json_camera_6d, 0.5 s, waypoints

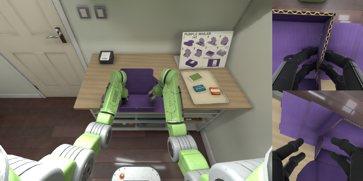R 136 35 805, -8 38 92, -91 35 -22, 57, tips 18 -37 147, 18 36 147, -18 36 146, -18 -37 147. L -99 78 871, 0 59 81, -100 1 -1, 0, tips 18 9 145, 18 -5 146, -18 -7 145, -18 7 145. Base. Head 0 53. Camera 759, 0 -60 -80
{"right": {"position": [0.136, 0.035, 0.805], "rotation": [0.408, 0.857, -0.315, -0.909, 0.350, -0.225], "gripper": 0.057, "thumb": [0.018, -0.037, 0.147], "index": [0.018, 0.036, 0.147], "middle": [-0.018, 0.036, 0.146], "ring": [-0.018, -0.037, 0.147]}, "left": {"position": [-0.099, 0.078, 0.871], "rotation": [0.017, 0.808, -0.589, -1.000, 0.014, -0.009], "gripper": 0.000, "thumb": [0.018, 0.009, 0.145], "index": [0.018, -0.005, 0.146], "middle": [-0.018, -0.007, 0.145], "ring": [-0.018, 0.007, 0.145]}, "base": [0.000, 0.000, 0.000], "head": [0.001, 0.923]}

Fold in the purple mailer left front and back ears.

{"right": {"position": [0.151, 0.052, 0.793], "rotation": [0.819, 0.565, -0.101, -0.548, 0.717, -0.431], "gripper": 0.076, "thumb": [0.019, -0.046, 0.147], "index": [0.018, 0.046, 0.147], "middle": [-0.018, 0.046, 0.146], "ring": [-0.018, -0.047, 0.147]}, "left": {"position": [-0.099, 0.090, 0.877], "rotation": [0.016, 0.796, -0.605, -1.000, 0.014, -0.008], "gripper": 0.000, "thumb": [0.019, -0.003, 0.140], "index": [0.018, 0.012, 0.136], "middle": [-0.018, 0.010, 0.137], "ring": [-0.018, -0.012, 0.136]}, "base": [0.000, 0.000, 0.000], "head": [0.001, 0.923]}
